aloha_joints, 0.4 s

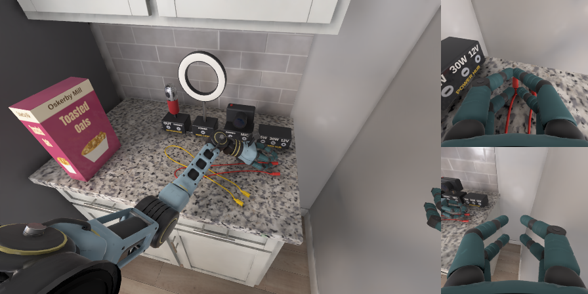R joints -11 35 22 139 -127 58 -97, 498 -283 221, 89 31 -32, 35 -93 7, 18, tips 19 -17 131, 19 17 131, -19 17 131, -19 -17 131. L joints 33 7 -8 65 -110 65 -159, 642 71 44, 42 -81 -41, -89 -46 0, 0, tips 18 3 132, 19 -8 133, -19 -7 131, -19 12 132. Torso joints 763. Base. Camera 129 35 554, 66 32 -68, 43 -90 0
[0.579, 0.126, -0.136, 1.134, -1.925, 1.137, -2.780, 0.00, 0.018, 0.003, 0.132, 0.019, -0.008, 0.133, -0.019, -0.007, 0.131, -0.019, 0.012, 0.132, -0.193, 0.606, 0.392, 2.420, -2.224, 1.008, -1.695, 0.16, 0.019, -0.017, 0.131, 0.019, 0.017, 0.131, -0.019, 0.017, 0.131, -0.019, -0.017, 0.131, 0.763, 0.000, 0.000, 0.000]

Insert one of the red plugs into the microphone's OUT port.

[0.395, 0.239, -0.040, 1.454, -1.992, 1.087, -2.548, 0.00, 0.018, -0.002, 0.130, 0.019, 0.001, 0.128, -0.019, -0.001, 0.129, -0.019, 0.004, 0.129, -0.194, 0.605, 0.392, 2.421, -2.224, 1.008, -1.695, 0.16, 0.019, -0.017, 0.131, 0.019, 0.017, 0.131, -0.019, 0.017, 0.131, -0.019, -0.017, 0.131, 0.763, 0.000, 0.000, 0.000]
